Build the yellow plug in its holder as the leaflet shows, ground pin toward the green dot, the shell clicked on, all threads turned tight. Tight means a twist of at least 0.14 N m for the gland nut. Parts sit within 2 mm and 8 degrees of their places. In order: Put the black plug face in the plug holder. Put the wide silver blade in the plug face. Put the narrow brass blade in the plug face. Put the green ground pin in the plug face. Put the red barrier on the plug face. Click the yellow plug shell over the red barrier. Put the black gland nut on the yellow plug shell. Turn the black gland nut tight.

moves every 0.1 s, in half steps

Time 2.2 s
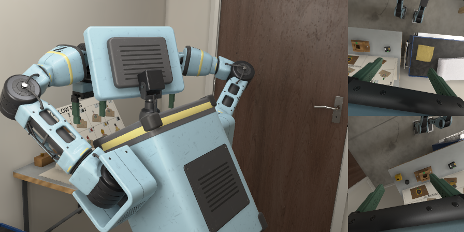C516 R494615672500600500443500418110e570576673 L435605598501600500444500417110e400572532

hold
R500496500 L500496500
R500486500e499494504 L500486500e493504510
R501472498e500482507 L501472498502500501500e490500515
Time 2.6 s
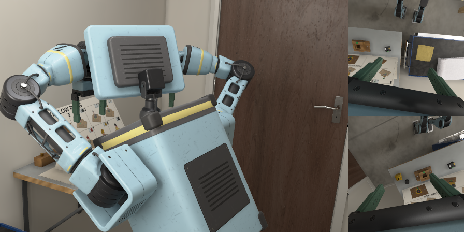C516 R494613671500600500443500418110e570575673 L435602598501600500444500417110e399572533

R501460498502500501500e502470504 L503460499e493488514
R501450498e502462501 L503450499e500478514
R502448501e501456498 L501448498e502472511
R502450501e502452497 L500450500e504468508
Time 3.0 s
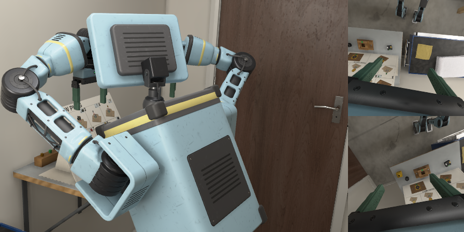C516 R494602671500600501443501418110e570567673 L435591597500600501444501417110e399568535

R500454500500500500500e503452495 L500454500501500503500e505466503
R501456498e503454495 L501456498e506464502
R501460498e506454494 L501458498e506464499
R501458498502500501500e506452494 L503458499e507464500
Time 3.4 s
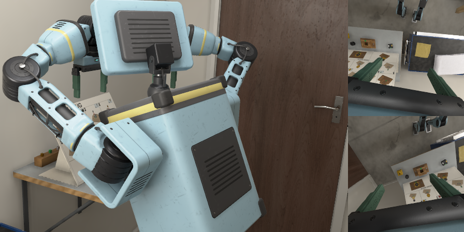C516 R495593671499600501443501418110e571557672 L436582597499600501444500417110e400560536

R500456500e507450493 L502458501e508464498
R500456500e507448490 L502458501e509462497
R501460498e507450490 L501460498e511464495
R501462498e507450490 L501462498502500501500e511466495
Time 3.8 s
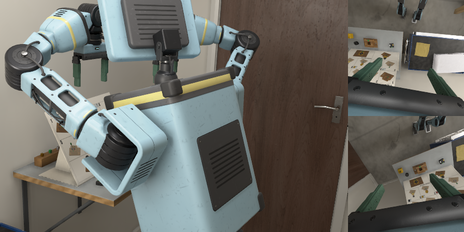C516 R495584671499600502443501418110e571546670 L436573597499600501444500417110e402552535

R500462500499500502500e507448490 L500462500e513468494
R499460502e504442486 L500460500500500500500e518468495
R499464502500500500500e501440484 L499464502e520470494
R498476503499500497500e498444484 L495478504498500499500e522480493
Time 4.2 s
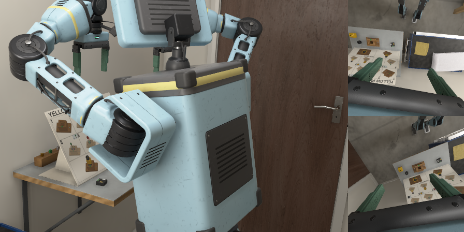C516 R495575671499600501443500418110e572533667 L436564597499600501444500417110e406545534

R495492504e494464491 L492492504498500496500e514496497
R494504506499500497500 L492504504e502508504
hold
hold
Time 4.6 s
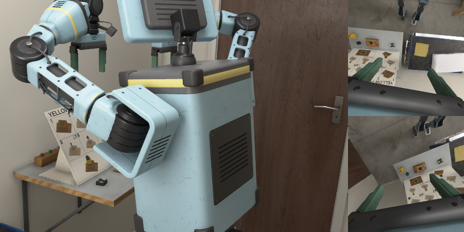C516 R494577672502600500443501418110e570529667 L434566598501600500444500417110e407546534

R502490497501500503500
hold
E496502
E476514
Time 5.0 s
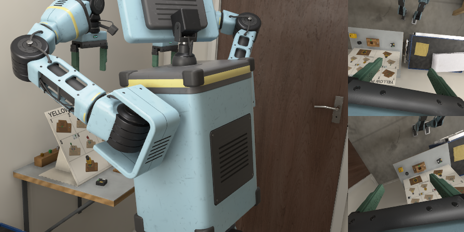C516 R494576672501600500443500418110e571529667 L435565598501600500444501417110e407545534

E445533
E411554
E389568
E383571
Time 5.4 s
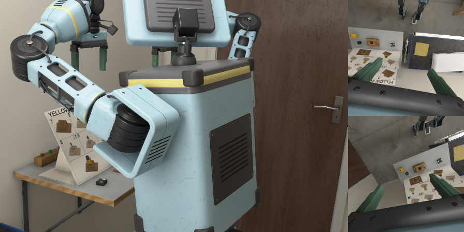C516 R494576672501600500443500418110e571529667 L435565598501600500444501417110e407545534

E397562
E427544
hold
hold
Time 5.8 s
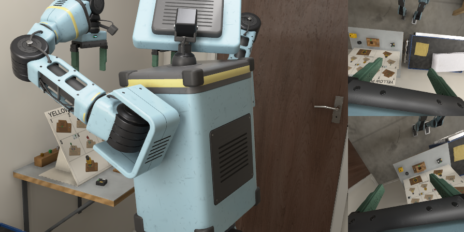C516 R494576672501600500443500418110e571529667 L435565598501600500444501417110e407545534

hold
L500500500
hold
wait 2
E511496
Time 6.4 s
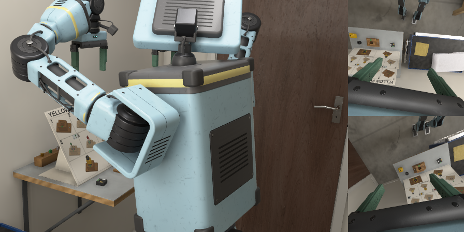C516 R494576672501600500443500418110e571529667 L435565598501600500444501417110e407545534

E536488
E568476
E595467
E606463
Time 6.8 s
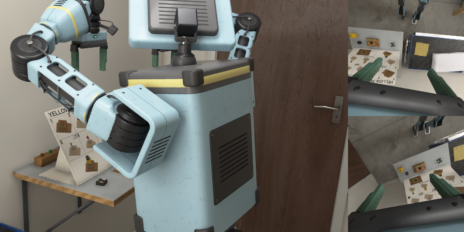C516 R494576672500600500443500418110e571529667 L435565598501600500444501417110e407545534

E596467
E567477
hold
hold
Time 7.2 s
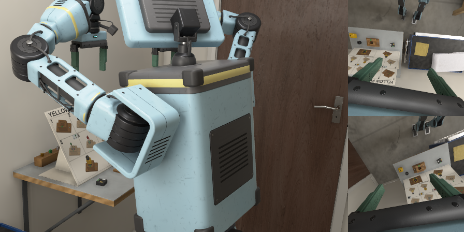C516 R494576672500600500443500418110e571529667 L435565598501600500444501417110e407545534

hold
hold
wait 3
B500499502
B499496506
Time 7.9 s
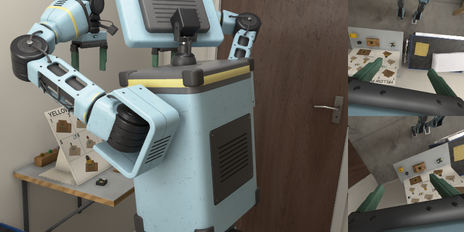C516 R494576672500600500443501418110e571529667 L435565598501600500444501417110e407545534

B498492511
B497488516
B497485521
B496481526
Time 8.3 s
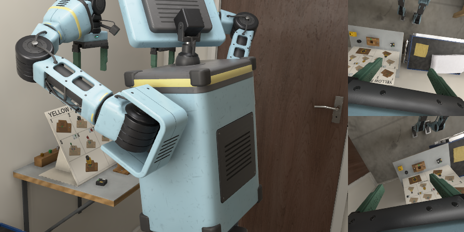C516 R492575673501600500446501416110e569529673 L436565597501600501447501415110e412545532

B495478530
B495475535
B494472539
B494470542
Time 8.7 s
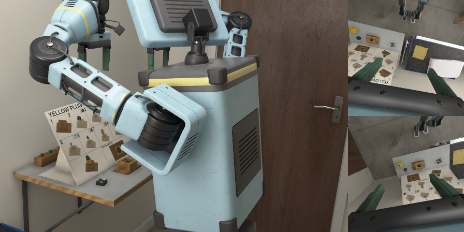C516 R488575678501600500455501411110e564529685 L439565597501600501455501410110e422545530

B494468545
B493465548
B493463551
B493462552
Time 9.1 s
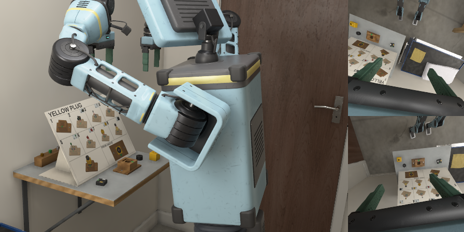C516 R479575684501600501469501405110e555529702 L444565596500600501470501405110e436545528

B493462553
B492461555
B492461555
B493461555
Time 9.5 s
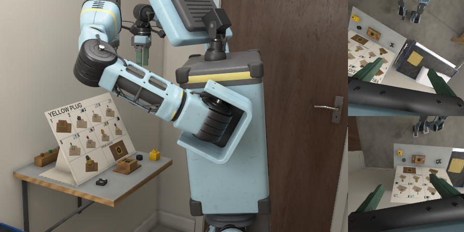C516 R470576689500600501485501401110e541529719 L450565597500600501486501401110e453545528

B493461554
B493462553
B493463550
B493465548
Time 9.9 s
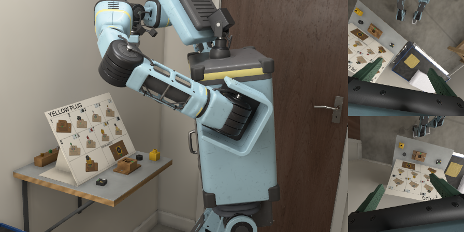C516 R460576693500600501501501400110e526529733 L455565599500600501502501400110e469545531

B493467546
B494469543
B494472540
B495475536
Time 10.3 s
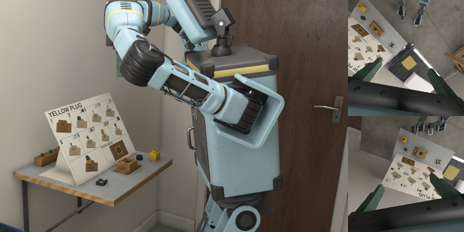C516 R453575695500600501513501401110e511529743 L458565600500600501514501401110e482545535

B495478531
B496480527
B496484522
R500500500 B497488517
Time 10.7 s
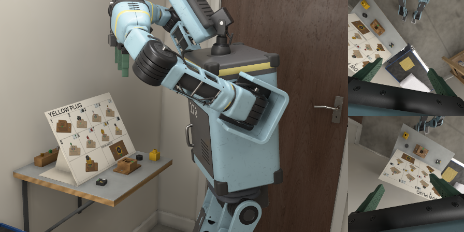C516 R447576695500600501522501402110e502529749 L461565602500600501523501403110e490545539

B498491512
B499495507
B499498504
B497498507
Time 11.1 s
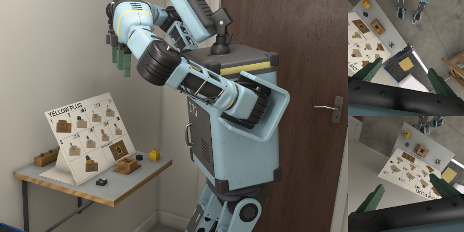C516 R444576695500600500525500403110e499529750 L462565602500600501526501403110e492545540

B493495516
B488492526
B483488536
B479485544
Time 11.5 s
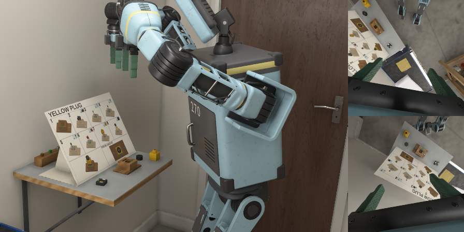C516 R444576691500600501532501405110e494529751 L468565600500600501533501406110e503545540

B476482552
B473480560
B471478566
B469476571
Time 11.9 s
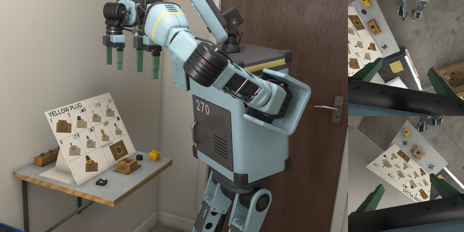C516 R443576684500600501548501412110e482529750 L483565598500600501549501413110e528545545

B467474575
B465473579
B464472581
B464472581
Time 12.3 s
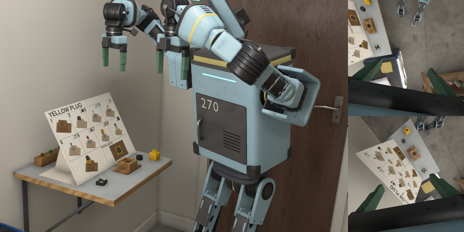C516 R445575673500600501567501426110e467529747 L503565599500600501568501426110e559545558

B464472581
B465472580
B466473577
B468475572
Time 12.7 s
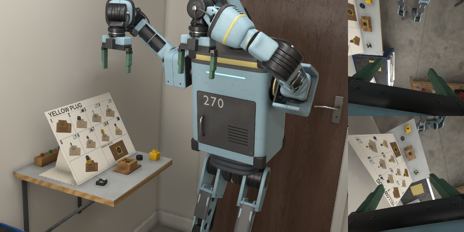C516 R449575663500600501583501444110e453529740 L523565605499600501583501445110e587545578

B470477568
B472480562
B475482555
B478484547
